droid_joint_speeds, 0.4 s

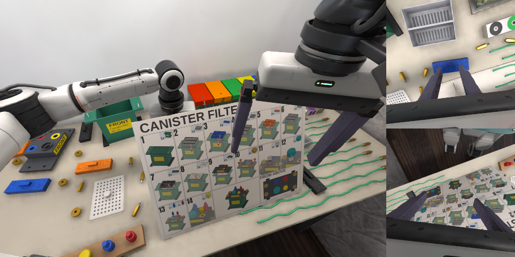R joints 113 31 -85 110 -65 98 -97, 361 -91 273, 0 0 -100, 0 100 0, 128. L joints 77 31 -80 88 79 -93 -107, 506 152 63, 0 0 -100, 31 -95 0, 46. Torso joints 396. Base. Head 12 45. Camera 150 17 517, 69 14 -71, 20 -98 0

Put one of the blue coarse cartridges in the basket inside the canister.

[0.00, 0.00, 0.00, 0.00, 0.00, 0.00, 0.00, 0.00, -0.05, 0.00, -0.02, -0.01, -0.04, 0.05, 0.00, 0.64, 0.000, 0.000, 0.000, 0.000, 0.00, 0.00]
